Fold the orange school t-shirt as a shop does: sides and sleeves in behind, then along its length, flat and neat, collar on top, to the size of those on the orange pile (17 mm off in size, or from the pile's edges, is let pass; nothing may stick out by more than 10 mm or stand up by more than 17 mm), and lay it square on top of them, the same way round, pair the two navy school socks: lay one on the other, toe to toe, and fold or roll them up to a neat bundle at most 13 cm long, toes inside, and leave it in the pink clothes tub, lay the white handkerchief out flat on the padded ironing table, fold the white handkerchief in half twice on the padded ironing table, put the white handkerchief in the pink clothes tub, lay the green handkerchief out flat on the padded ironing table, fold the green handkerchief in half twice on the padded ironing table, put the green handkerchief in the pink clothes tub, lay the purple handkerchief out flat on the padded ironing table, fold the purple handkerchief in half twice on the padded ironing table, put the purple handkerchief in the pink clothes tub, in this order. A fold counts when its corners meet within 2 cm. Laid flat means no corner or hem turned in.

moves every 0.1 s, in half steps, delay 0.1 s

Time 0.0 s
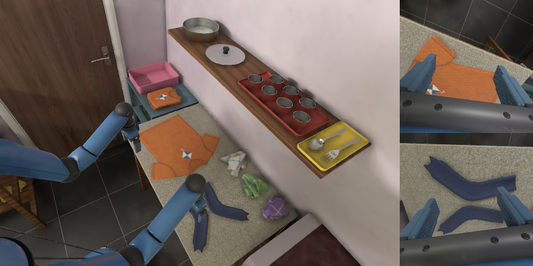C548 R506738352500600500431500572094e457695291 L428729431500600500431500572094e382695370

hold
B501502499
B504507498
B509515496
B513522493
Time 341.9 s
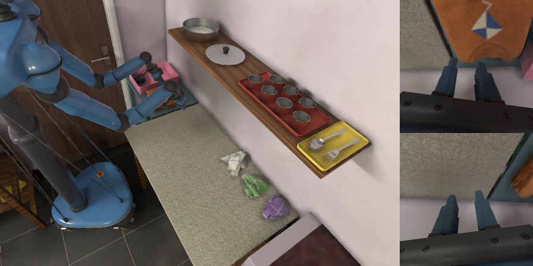C548 R487740517526591533421500561030e411711451 L452741572542590509479500598030e359711533

B503462500
B503456500
L500498498 B503451500
B503447500
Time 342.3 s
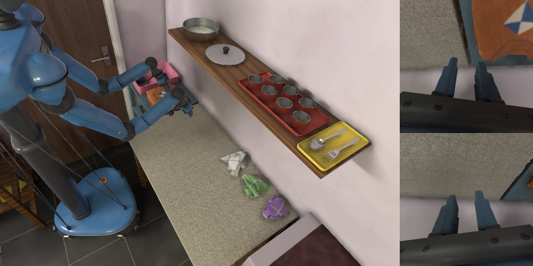C548 R498740502526591534421500561030e421711438 L463741557542591509479500598030e369711520

B504443500
B505439500
B505437501
B504435501
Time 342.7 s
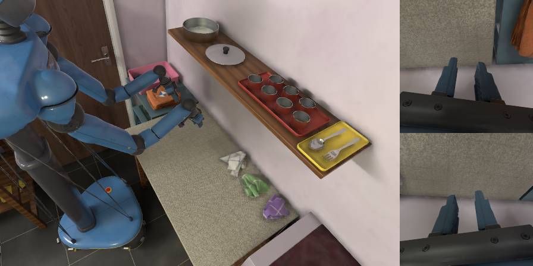C548 R514740481526590534421500561030e436711417 L478741536542590509479500598030e384711499

B504434500
B505433500
B505434500
B504436500
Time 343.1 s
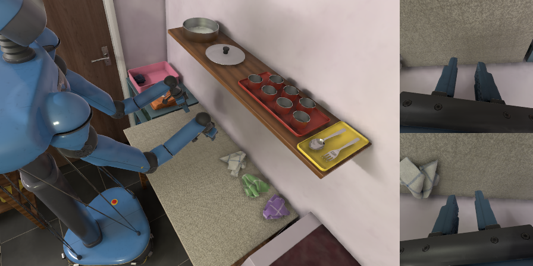C548 R531740457526590534421500561030e454711393 L496741512542591509479500598030e401711475

B504438500
B504441500
B504445500
B504449500
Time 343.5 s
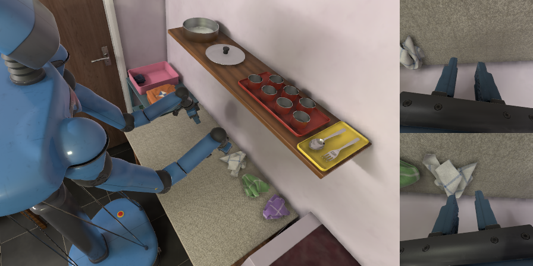C548 R548741435526590534421500561030e470711371 L512741490541591509479500598030e418711453

B503454500
B502460500
B502466500
B502473500
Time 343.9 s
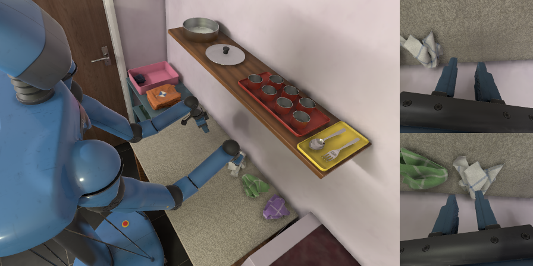C548 R559741419526590534421500561030e483711354 L524741474541591509479500598030e430711436

B502479500
B501486500
B500494500
hold
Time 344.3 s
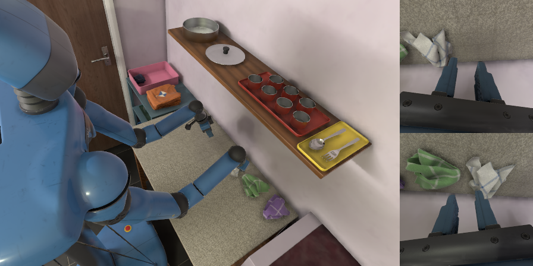C548 R564741412526590534421500561030e489711346 L529741467541591509479500598030e436711428

R495498503
hold
hold
hold
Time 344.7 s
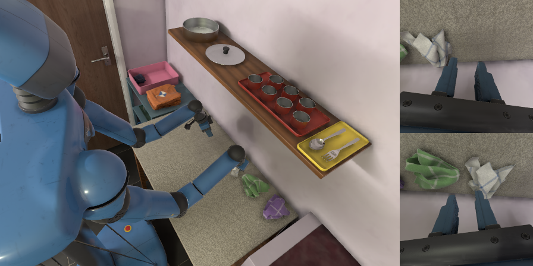C548 R563740413526590534421500561030e488711346 L528741468542591509479500598030e436711428

hold
hold
hold
R495500521492490500500 L498492500501504502500
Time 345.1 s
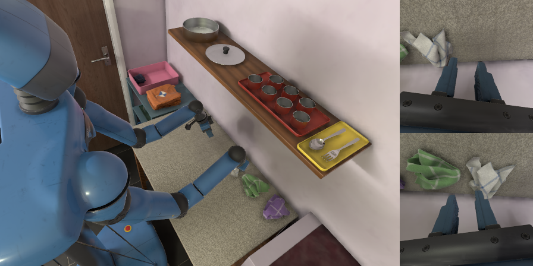C548 R564741413526590534421500561030e488711346 L529741467541591509479500598030e436711428

R494500542483480502500 L496486499502510507500
R494500550479478503500 L498484500502510507500
R494502550479478503497 L498486500502510507500
R492500549479478503497 L497484497502512507500
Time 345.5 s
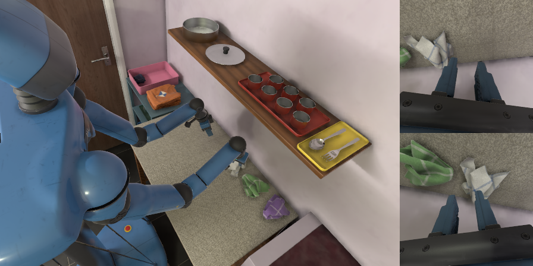C548 R562741421520595525413506549030e492706353 L528738467538592508485498599030e438710429

R492498548479478501500 L497482497502510507500
R492498548479478501500 L497484497504510507500
R492498548481478501500 L497484497504510507500
R493498546481480501500 L497484497502510507500
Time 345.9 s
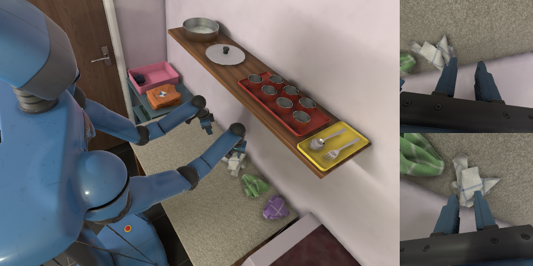C548 R561741434515598511405511530027e498689368 L527734467533594508494494600030e441708430

R493498544481482501500 L497486497502510507500
R495498528487488501500 L498492500501506504500
R498498508496494501500
hold
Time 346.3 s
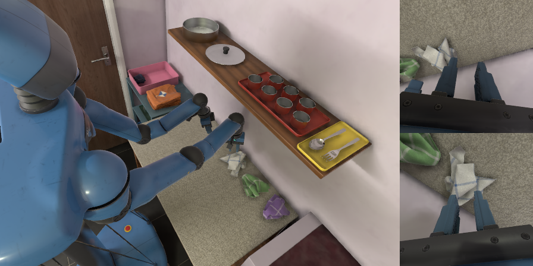C548 R560741440514599502403513520027e501676377 L527733467530595507499493600030e442707430

hold
hold
hold
R498506501 L500504500
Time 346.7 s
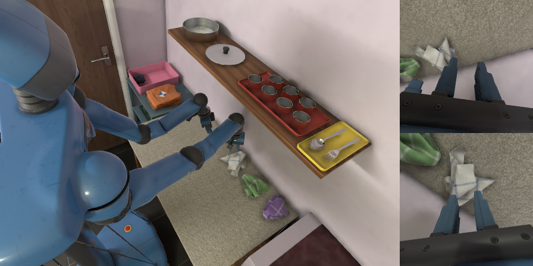C548 R560741440514599503403513519027e501676377 L527732466531595507499493600030e442706430

R498516501e498520500 L500516500e502516500
R500530500e498538500 L500530500e502534500
R500542498e500544500 L500542500e502542500
R502550500e502538500 L500550500e498542500
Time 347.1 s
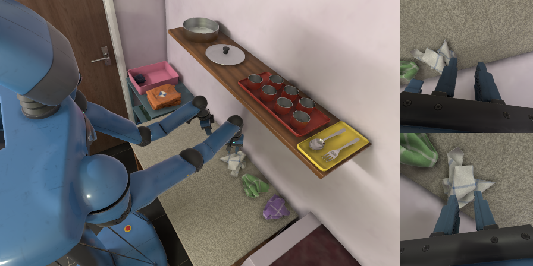C548 R559746440514599503403513519027e501680377 L527738467531595507499493600030e442710430

R500550500e502538500 L498550500e499542498
R500540500e500540500 L498542500e500540500
R498536500e500542500 L498536500e502538500
R498540500e500540500 L500540498e500540500
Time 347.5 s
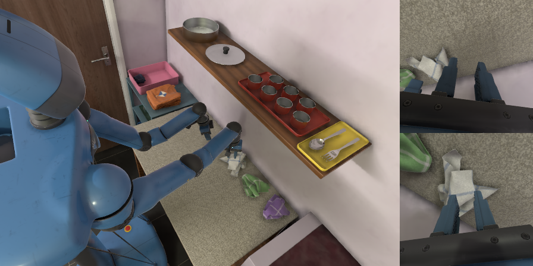C548 R560757440514599503403513519027e501689377 L527748467530595507499493600030e442720430

R500540500e500540500 L500540498e502540500
R500538500e500542500 L500538500e502540500
R500538500e500542500 L500538500e502540500
R500540500e500542500 L498540500e500540500
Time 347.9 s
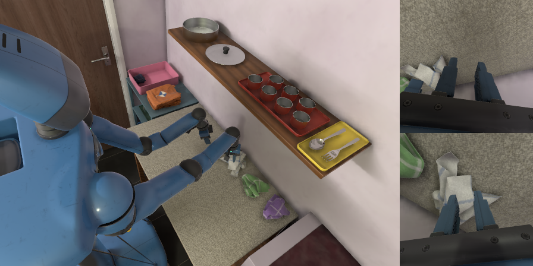C548 R560766440513599503403513519027e501698377 L527757467531595507499493600030e442729430

R500536500e500542500 L498536500e502540500
R500526500e499542498 L500526500e504536501
R500512500e499526498 L500512500
Re500506500
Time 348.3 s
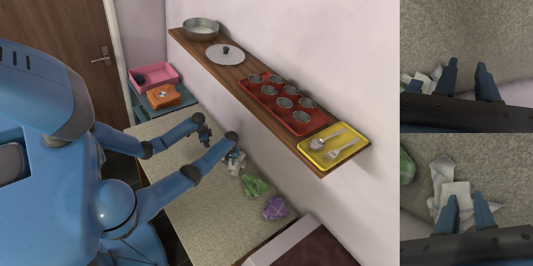C548 R560773440514599503403513519027e501707377 L527765466530595507499493600030e442738430

hold
hold
hold
R501512496500502498500
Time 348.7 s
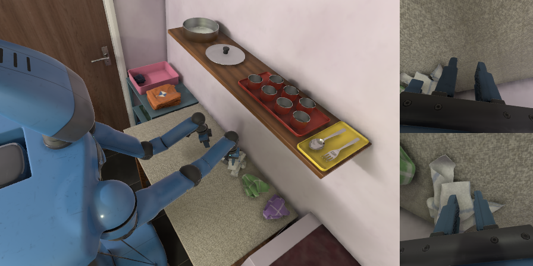C548 R560773440514599503403513519027e501708377 L527764466531595507499493600030e442739430

R503524495501502496500
R505526495501500496500
R505524495501500496500
R503520497
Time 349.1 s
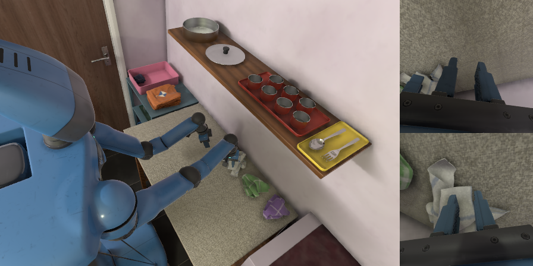C548 R561778439516599503403515520027e500710376 L527764467531595507499493600030e442739430

R500516498
R502514500
R500514500500500498494
R502508500
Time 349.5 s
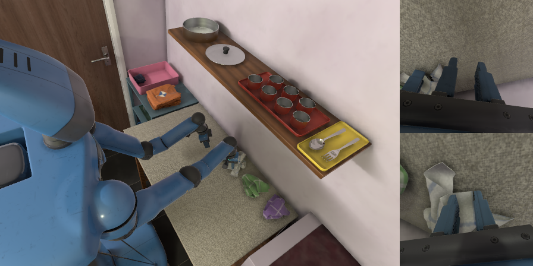C548 R561781439517599504403516520027e501709376 L527764467531595507499493600030e442739430

R502502499500500498489
R506502500501500496500
R506502500501500496484
R507502498501500496500
